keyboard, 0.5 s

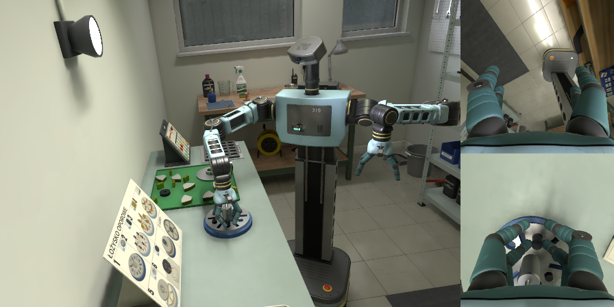R -65 719 1022, 6 98 -19, -96 0 -28, 20, tips 19 -18 131, 19 18 131, -19 15 130, -19 -16 131. L 498 575 1058, 0 100 0, -91 0 42, 112, tips 19 66 131, 19 -66 131, -19 -66 131, -19 66 131. Base. Camera 783, -3 40 92, 100 8 0

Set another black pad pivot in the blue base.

R> a1 f8 x1
